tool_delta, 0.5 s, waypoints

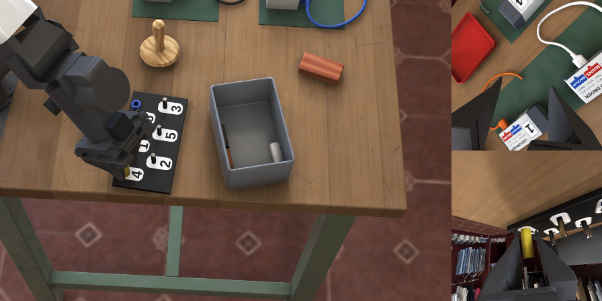R -102 1022 506, 54 78 -33, 52 0 86, 27. L 7 946 1209, 48 86 -14, -77 34 -54, 75. Camera 1866, 4 88 47, 100 -5 0

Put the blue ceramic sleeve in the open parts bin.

R466514452496498494503 L500500500
